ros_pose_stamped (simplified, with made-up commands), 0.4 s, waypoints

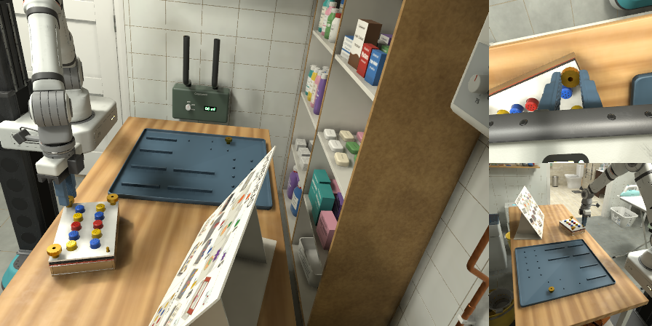R 269 -503 78, 0 0 -100, 9 100 0, 23. Base. Camera 643 -1196 614, 4 86 -50, 99 1 10
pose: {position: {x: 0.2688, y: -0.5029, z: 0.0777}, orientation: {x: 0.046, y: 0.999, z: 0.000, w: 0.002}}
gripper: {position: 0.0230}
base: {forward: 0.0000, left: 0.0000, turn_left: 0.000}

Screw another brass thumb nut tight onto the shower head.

pose: {position: {x: 0.2680, y: -0.5023, z: 0.0776}, orientation: {x: 0.465, y: 0.886, z: 0.001, w: 0.000}}
gripper: {position: 0.0181}
